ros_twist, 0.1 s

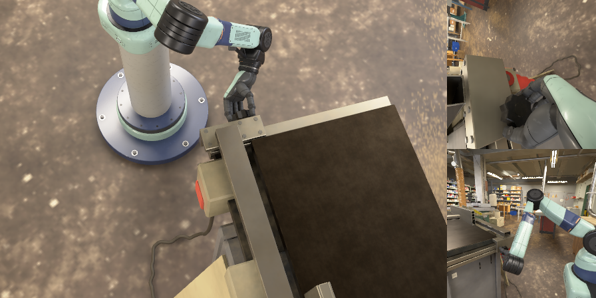R 35 498 809, 46 89 -1, 66 -35 -66, 48, tips 23 13 125, 20 79 126, 2 73 126, -12 62 122, -28 65 109. Camera 608 890 2295, -29 -23 -93, -72 69 6

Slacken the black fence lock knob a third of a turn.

twist: {linear: {x: 0.000, y: -0.001, z: 0.003}, angular: {x: -0.55, y: -0.97, z: 0.01}}
gripper: {position: 0.033}
thumb: {thumb_x: 0.000, thumb_y: 0.000, thumb_z: 0.000}
index: {index_x: 0.000, index_y: 0.000, index_z: 0.000}
middle: {middle_x: 0.000, middle_y: 0.000, middle_z: 0.000}
ring: {ring_x: 0.000, ring_y: 0.000, ring_z: 0.000}
little: {little_x: 0.000, little_y: 0.000, little_z: 0.000}
